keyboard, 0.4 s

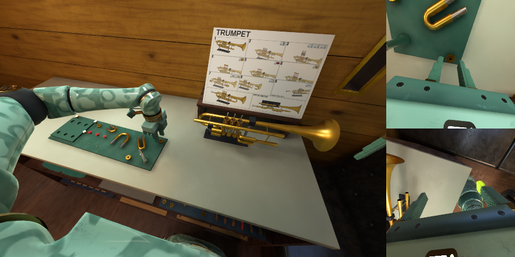R 423 282 109, 0 100 -1, 26 -1 -97, 110. L -151 472 374, 0 100 0, 30 0 95, 32. Base. Head 15 48. Camera 523, 0 74 67, 100 0 0

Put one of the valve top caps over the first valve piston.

L> f15
